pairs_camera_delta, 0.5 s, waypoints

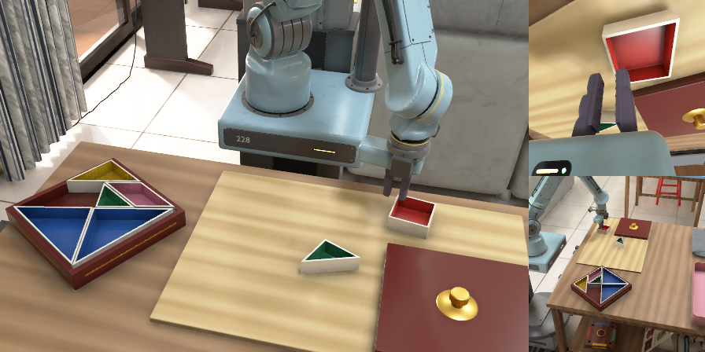R 233 27 1041, -1 80 60, 91 25 -32, 15. Camera 718, 1 -80 -60

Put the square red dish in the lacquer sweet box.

position x=-2 y=+21 z=+16 rotation rx=+0.0 ry=-0.1 rz=-0.1
